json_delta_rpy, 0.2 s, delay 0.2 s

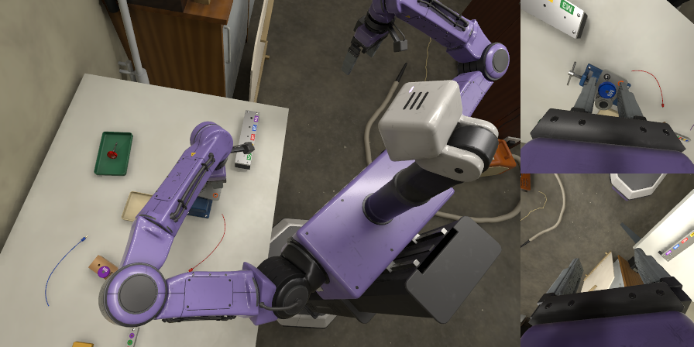R 366 -336 269, 0 0 -100, 0 100 0, 94. L 393 167 126, 0 0 -100, -83 55 0, 40. Base. Camera 110 334 949, 24 -30 -92, -66 -75 7

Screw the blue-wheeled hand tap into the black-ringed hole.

{"left": {"grip": 0.21}}
